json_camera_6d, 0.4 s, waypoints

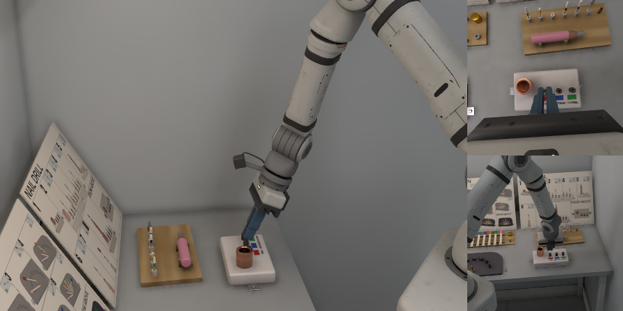R 34 168 1353, -40 88 27, -15 -36 92, 5. Camera 724, 0 -93 -36
{"arm": {"position": [0.034, 0.168, 1.353], "rotation": [-0.906, -0.322, -0.274, -0.152, -0.357, 0.922], "gripper": 0.005}}

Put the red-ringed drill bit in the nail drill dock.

{"arm": {"position": [0.034, 0.177, 1.356], "rotation": [-0.906, -0.323, -0.274, -0.151, -0.357, 0.922], "gripper": 0.000}}
